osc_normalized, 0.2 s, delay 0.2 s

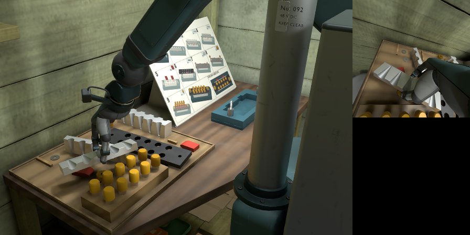R 3 593 70, -33 -14 -93, 41 87 -27, 23, tips 15 21 124, 15 73 125, 7 44 63. Base. Camera -468 41 515, 73 52 -44, 58 -81 1

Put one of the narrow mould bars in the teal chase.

[0.000, 0.001, 0.022, 0.000, 0.000, 0.000, 0.83, 0.000, 0.000, 0.000, 0.000, 0.000, 0.000, 0.000, 0.000, 0.000, 0.000, 0.000, 0.000]
